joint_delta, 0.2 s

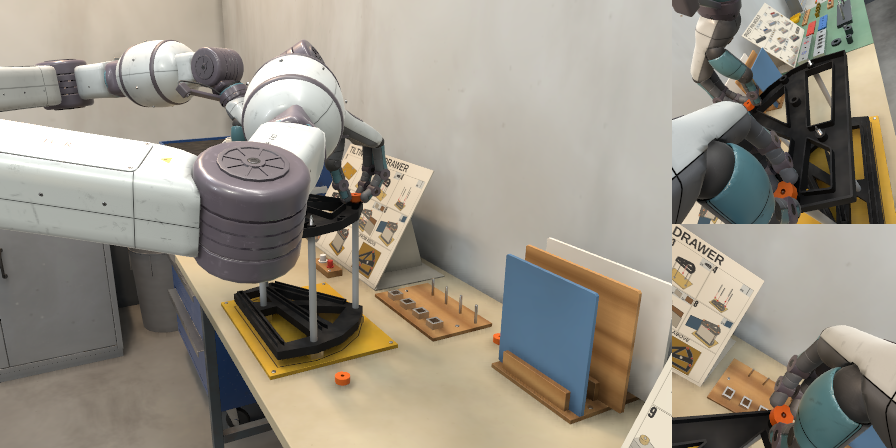R joints 101 29 -69 99 47 -89 63, 807 -18 275, 0 1 -100, 100 -1 0, 14, tips 20 41 152, 34 76 154, 9 75 154. L joints 111 59 -82 112 94 -59 -7, 677 161 275, 1 0 -100, -51 86 0, 14, tips 23 -41 152, 34 -75 154, 8 -75 154. Torso joints 465. Base. Camera 330 -981 547, 40 87 -30, 91 -42 -1

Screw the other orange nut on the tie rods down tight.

R514450484473451362687486t504516495i498490497m500493497 L450461571422636405223487t498480493i498510497m500509496 T499
